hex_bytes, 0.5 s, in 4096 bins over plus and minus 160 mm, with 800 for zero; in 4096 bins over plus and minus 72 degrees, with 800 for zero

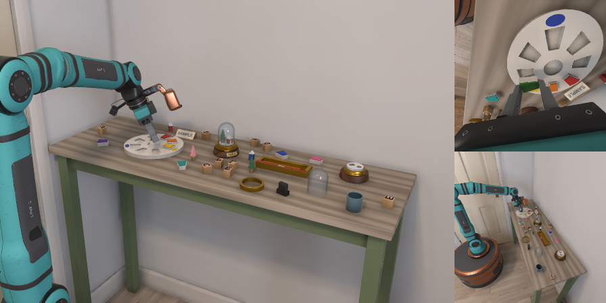R -241 595 1573, 35 93 10, -26 -1 96, 35. Camera 662, 0 38 92, 100 -1 0

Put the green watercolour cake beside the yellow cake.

8117F58567FA803809BC7
